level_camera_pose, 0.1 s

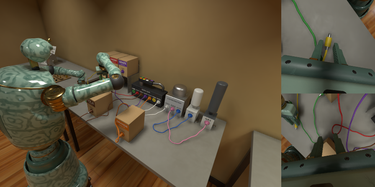R -283 495 1049, -13 93 34, 92 -1 39, 29. L -520 705 1073, 1 86 -52, -100 0 -3, 28. Base. Camera 732, 2 51 86, 100 -4 0
R429624512487593534592499539029 L370676518501586448400500497028 B500500500

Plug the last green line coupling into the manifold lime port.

L370678517502586448400500497028
